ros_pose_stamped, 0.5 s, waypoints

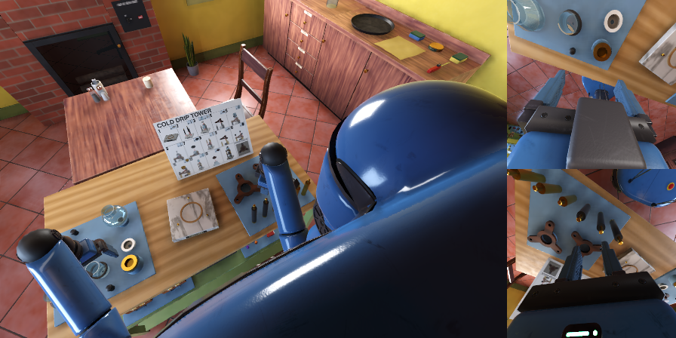R 360 -340 245, 10 -5 -99, -48 87 -9, 38. L 502 244 222, 0 0 -100, 0 -100 0, 94. Base. Head -40 56. Camera 84 -45 964, 42 -35 -83, -64 -77 0
right_pose: {position: {x: 0.3595, y: -0.3404, z: 0.2445}, orientation: {x: -0.251, y: 0.966, z: -0.036, w: 0.041}}
right_gripper: {position: 0.0377}
left_pose: {position: {x: 0.5016, y: 0.2444, z: 0.2221}, orientation: {x: 1.000, y: 0.000, z: 0.001, w: 0.000}}
left_gripper: {position: 0.0940}
base: {forward: 0.0000, left: 0.0000, turn_left: 0.000}
head: {pan: -0.696, tilt: 0.984}

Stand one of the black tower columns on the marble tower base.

right_pose: {position: {x: 0.3527, y: -0.2729, z: 0.2206}, orientation: {x: -0.412, y: 0.911, z: 0.000, w: -0.001}}
left_pose: {position: {x: 0.5014, y: 0.2444, z: 0.2219}, orientation: {x: 1.000, y: 0.000, z: 0.001, w: 0.001}}
